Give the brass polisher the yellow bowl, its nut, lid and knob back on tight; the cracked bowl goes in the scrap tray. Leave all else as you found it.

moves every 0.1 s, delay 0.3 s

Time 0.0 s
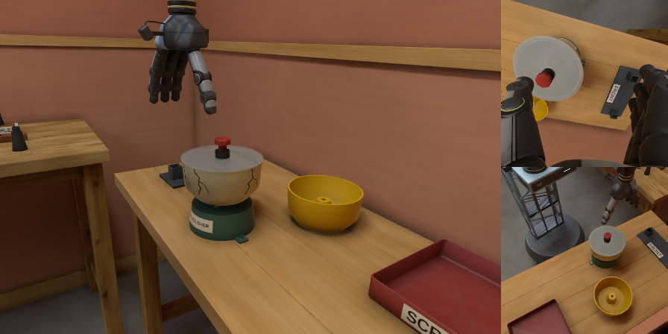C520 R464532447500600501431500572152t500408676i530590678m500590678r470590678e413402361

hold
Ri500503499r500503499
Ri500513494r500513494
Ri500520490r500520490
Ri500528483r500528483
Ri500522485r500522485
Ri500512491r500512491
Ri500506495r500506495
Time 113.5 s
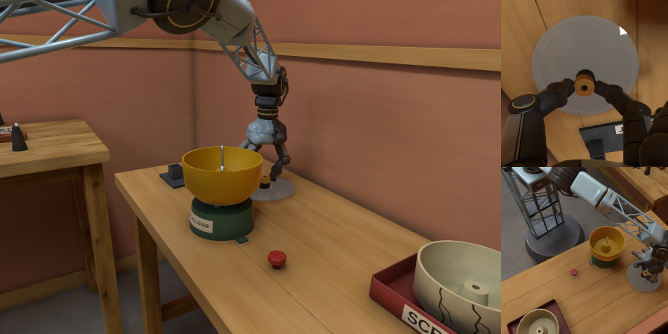C520 R514594489500600500404500473025t500474675i530626655m500522677r470626656e470480391

R500443500
R499443498e494474492
R499446498499499500500e494477492
R498452496499498500500
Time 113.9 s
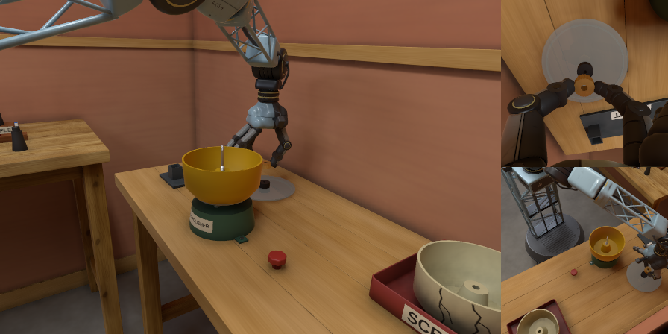C520 R514580489500600501404500473025t500474675i530626655m500522677r470626656e469472389

R494463490500494500500
R490473480500489500500
R484478467500484500500
R479480458499480501500
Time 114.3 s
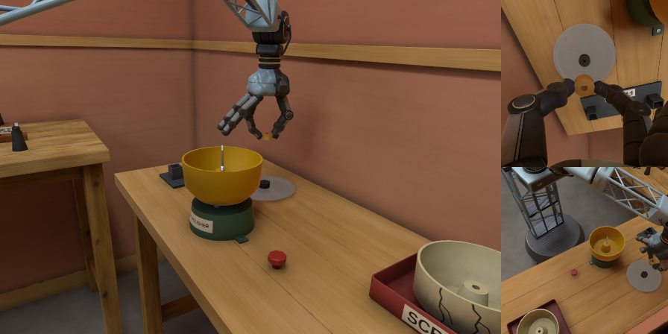C520 R514558488501600500404501472025t500474675i530626655m500522677r470626656e466461386

R475483451499478501500
R475486449499478501500e498467450
R474490449500478501500
R474493448500478501500
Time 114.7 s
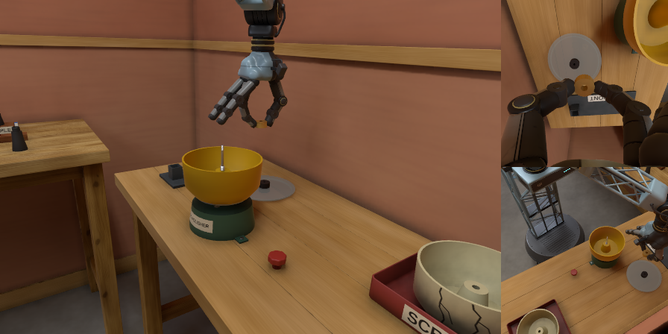C520 R508549476501600500412501453025t500474675i530626655m500522677r470626656e465448373

R474496448499478501500
R474499450499478501500
R477504456499482502500
R482508463499486502500
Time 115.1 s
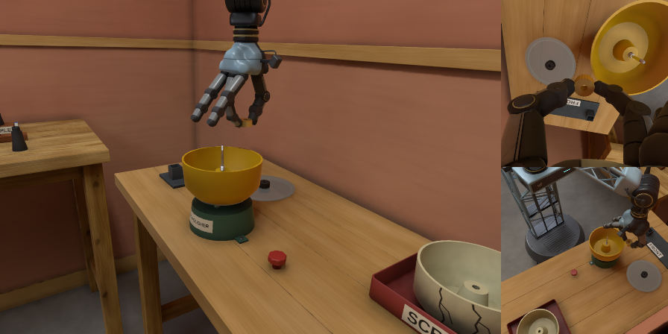C520 R497544456501600501431502428025t500474675i530626655m500522677r470626656e463434352

R489512477499492501500
R494512489
R498508498500499501500
R499503499
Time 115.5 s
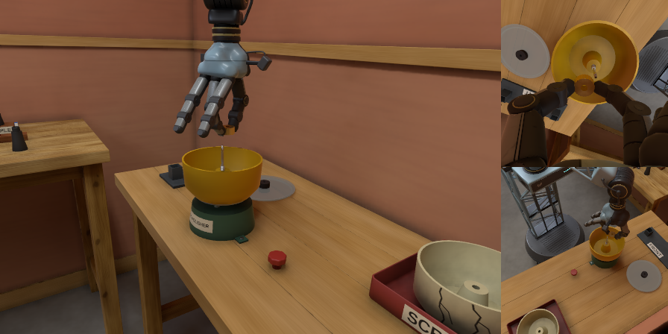C520 R488545438501600500451501413025t500474675i530626655m500522677r470626656e459426337

hold
hold
hold
R500504500
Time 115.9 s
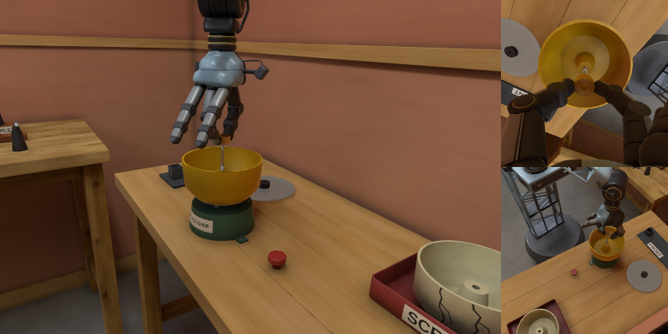C520 R486549435500600500454500411025t500474675i530626655m500522677r470626656e460426335

R499508500
R499512500
R500514500e507508503
R500519500e509510504
